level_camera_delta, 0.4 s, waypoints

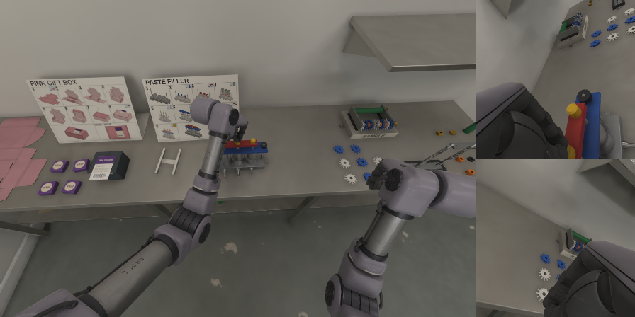R 400 512 225, 0 100 0, 31 0 95, 0, tips 14 39 124, 21 49 125, 5 49 124, -11 41 60, -27 38 55. L -1 575 443, 0 100 0, -76 0 -65, 0, tips 15 -40 124, 21 -50 126, 5 -49 124, -11 -41 64, -27 -38 58. Base. Head 18 59. Camera 774, 0 85 52, 100 0 0

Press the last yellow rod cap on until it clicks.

R500500500t500503499i500503500m500500500r500500501l500500500 L501442501500500500547t500525501i502473500m500470501r500501502l500500502 B500500500 E500500
